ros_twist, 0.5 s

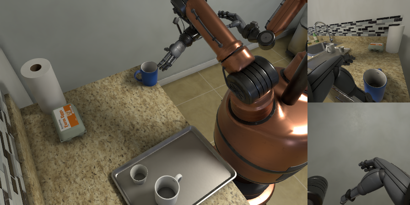R 446 -60 242, 58 81 -10, 81 -56 19, 81, tips 13 -10 103, 18 89 104, 3 90 105, -11 90 102. L 448 241 146, 42 57 -70, 74 -66 -9, 81, tips 13 26 94, 18 -104 94, 3 -105 96, -10 -105 92. Camera -300 683 905, 56 -30 -78, -48 -88 0

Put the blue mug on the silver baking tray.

right_twist: {linear: {x: 0.000, y: 0.000, z: 0.000}, angular: {x: 0.00, y: 0.00, z: 0.00}}
right_gripper: {position: 0.081}
right_thumb: {thumb_x: 0.000, thumb_y: 0.000, thumb_z: 0.000}
right_index: {index_x: 0.000, index_y: 0.000, index_z: 0.000}
right_middle: {middle_x: 0.000, middle_y: 0.000, middle_z: 0.000}
right_ring: {ring_x: 0.000, ring_y: 0.000, ring_z: 0.000}
left_twist: {linear: {x: 0.034, y: 0.073, z: -0.098}, angular: {x: 0.01, y: -0.01, z: -0.02}}
left_gripper: {position: 0.081}
left_thumb: {thumb_x: 0.000, thumb_y: 0.000, thumb_z: 0.002}
left_index: {index_x: 0.000, index_y: 0.002, index_z: 0.003}
left_middle: {middle_x: 0.000, middle_y: 0.003, middle_z: 0.001}
left_ring: {ring_x: 0.000, ring_y: 0.009, ring_z: 0.003}
